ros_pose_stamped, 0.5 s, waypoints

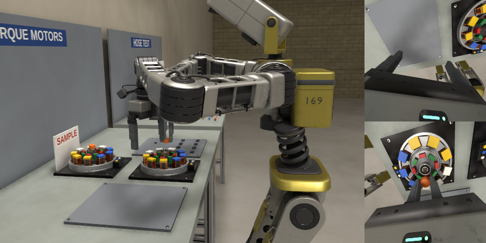R 409 -54 108, -1 0 -100, 100 2 -1, 23. L 396 198 169, 1 -1 -100, -43 -90 1, 110. Base. Camera 116 1102 422, 19 -96 -21, -98 -19 -2
right_pose: {position: {x: 0.4091, y: -0.0536, z: 0.1081}, orientation: {x: -0.699, y: -0.715, z: 0.004, w: 0.001}}
right_gripper: {position: 0.0229}
left_pose: {position: {x: 0.3958, y: 0.1978, z: 0.1692}, orientation: {x: 0.975, y: -0.221, z: 0.004, w: 0.004}}
left_gripper: {position: 0.1100}
base: {forward: 0.0000, left: 0.0000, turn_left: 0.000}

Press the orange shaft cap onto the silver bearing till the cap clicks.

right_pose: {position: {x: 0.4118, y: -0.0348, z: 0.1005}, orientation: {x: -0.698, y: -0.716, z: 0.000, w: 0.000}}
right_gripper: {position: 0.0003}
left_pose: {position: {x: 0.3913, y: 0.2137, z: 0.1622}, orientation: {x: 0.976, y: -0.219, z: 0.002, w: 0.000}}
